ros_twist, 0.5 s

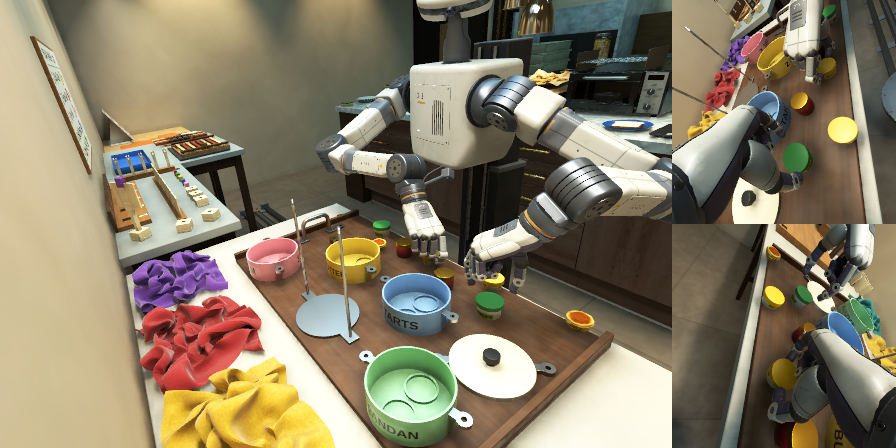R 324 268 26, 0 0 -100, 17 99 0, 24, tips 16 19 106, 16 74 108, 6 44 67, -10 41 60, -21 40 55. L 334 464 80, 0 0 -100, -64 76 0, 37, tips 15 -10 125, 15 -82 125, 6 -43 74, -10 -40 66, -21 -39 59. Base. Camera 768 867 488, -31 -85 -43, -92 38 -10

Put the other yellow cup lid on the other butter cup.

right_twist: {linear: {x: 0.000, y: 0.000, z: 0.000}, angular: {x: 0.00, y: 0.00, z: 0.00}}
right_gripper: {position: 0.021}
right_thumb: {thumb_x: 0.000, thumb_y: 0.000, thumb_z: 0.000}
right_index: {index_x: 0.000, index_y: 0.000, index_z: 0.000}
right_middle: {middle_x: 0.000, middle_y: 0.000, middle_z: 0.000}
right_ring: {ring_x: 0.000, ring_y: 0.000, ring_z: 0.000}
right_little: {little_x: 0.000, little_y: 0.000, little_z: 0.000}
left_twist: {linear: {x: 0.006, y: 0.004, z: -0.010}, angular: {x: 0.00, y: 0.00, z: 0.00}}
left_gripper: {position: 0.039}
left_thumb: {thumb_x: 0.000, thumb_y: 0.003, thumb_z: -0.001}
left_index: {index_x: 0.000, index_y: -0.005, index_z: 0.000}
left_middle: {middle_x: 0.000, middle_y: 0.000, middle_z: 0.000}
left_ring: {ring_x: 0.000, ring_y: 0.001, ring_z: 0.002}
left_little: {little_x: 0.000, little_y: 0.000, little_z: 0.000}
cmd_vel: {linear: {x: 0.000, y: 0.000}, angular: {z: 0.000}}
